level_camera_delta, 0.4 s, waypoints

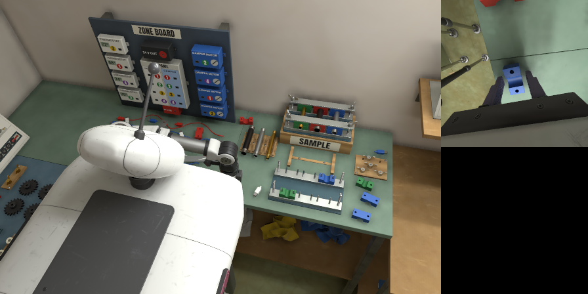R -52 1167 765, 0 100 0, 19 0 98, 46. Base. Camera 2034, -6 76 64, 100 8 0

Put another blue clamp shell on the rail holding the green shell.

R500500500500500500460
